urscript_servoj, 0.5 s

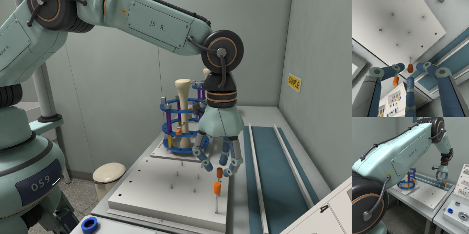R joints -2 51 59 1 66 -14, 648 24 90, -1 2 -100, 97 26 0, 30, tips 0 -23 147, 20 12 147, -20 12 147. Torso joints 313. Base. Camera 675 -369 349, -29 90 -33, 96 29 -6
servoj([-0.0284, 0.8872, 1.0305, 0.0212, 1.1466, -0.2392])
rq_move(201)
set_thumb([0.000, -0.023, 0.147])
set_index([0.020, 0.012, 0.147])
set_middle([-0.020, 0.012, 0.147])
set_torso([0.313])
set_base([0.000, 0.000, 0.0000])

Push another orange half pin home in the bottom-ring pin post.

servoj([-0.0257, 0.9073, 1.0316, 0.0286, 1.1285, -0.2467])
set_index([0.019, 0.011, 0.147])
set_middle([-0.019, 0.011, 0.147])
